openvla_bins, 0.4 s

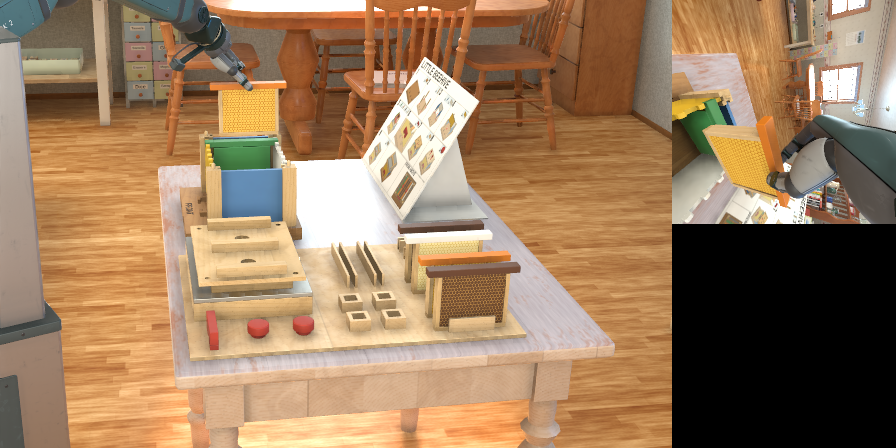R -186 -293 2126, 61 67 41, -19 -38 91, 7, tips 16 31 124, 16 61 126, 7 44 64. Base. Camera 804, 2 -93 -37

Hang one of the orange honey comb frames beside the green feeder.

120 140 136 128 128 128 0 128 128 128 128 128 128 128 128 128 128 128 128
